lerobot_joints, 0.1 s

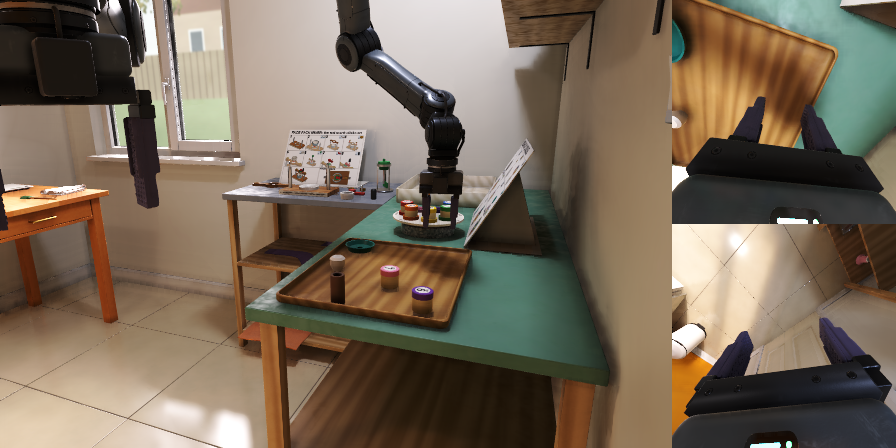R joints 6 2 21 93 -2 -99 -19, 442 -400 306, 0 0 -100, 0 100 0, 94. L joints -24 23 3 84 -37 -53 -18, 222 374 106, 0 0 -100, 84 54 0, 51. Torso joints 777. Base. Camera 834 -465 374, -74 62 -26, 65 76 -2
{"right_j1.pos": 6.1, "right_j2.pos": 2.1, "right_j3.pos": 21.3, "right_j4.pos": 93.0, "right_j5.pos": -2.0, "right_j6.pos": -99.4, "right_j7.pos": -19.5, "right_grip.pos": 100, "left_j1.pos": -24.2, "left_j2.pos": 22.5, "left_j3.pos": 2.6, "left_j4.pos": 84.1, "left_j5.pos": -37.4, "left_j6.pos": -53.2, "left_j7.pos": -18.5, "left_grip.pos": 55, "t1.pos": 777.1, "forward.pos": 0.0, "left.pos": 0.0, "turn_left.pos": 0.0}

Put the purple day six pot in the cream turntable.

{"right_j1.pos": 6.1, "right_j2.pos": 2.1, "right_j3.pos": 21.4, "right_j4.pos": 93.0, "right_j5.pos": -2.0, "right_j6.pos": -99.5, "right_j7.pos": -19.5, "right_grip.pos": 100, "left_j1.pos": -20.1, "left_j2.pos": 19.2, "left_j3.pos": -2.5, "left_j4.pos": 83.5, "left_j5.pos": -32.7, "left_j6.pos": -57.5, "left_j7.pos": -19.4, "left_grip.pos": 58, "t1.pos": 776.9, "forward.pos": 0.0, "left.pos": 0.0, "turn_left.pos": 0.0}
